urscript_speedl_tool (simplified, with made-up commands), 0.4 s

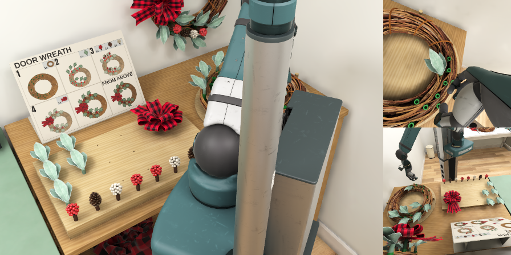R 226 812 1164, -60 80 -3, 80 60 5, 14, tips 17 26 106, 17 67 108, 6 44 74. Base. Camera 940, -2 64 77, 100 3 0

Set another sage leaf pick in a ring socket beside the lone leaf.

speedl(in_tool([-0.087, -0.191, 0.141, 0.00, -0.29, -0.38]), a=5)
rq_move(220)
set_thumb([0.000, -0.005, 0.003])
set_index([-0.001, 0.009, 0.003])
set_middle([0.000, 0.000, 0.000])
set_base([0.000, 0.000, 0.000])
